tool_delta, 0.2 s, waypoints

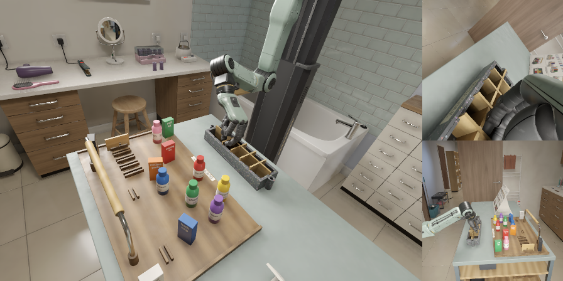R 117 464 622, -18 96 -19, 61 -4 -79, 10, tips 19 42 149, 30 71 149, 9 71 150, -14 51 68. Base. Camera 527, 7 61 79, 99 -12 0

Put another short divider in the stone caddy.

R500500500500500500509t500497500i500508501m500503500r500499506 B500500500
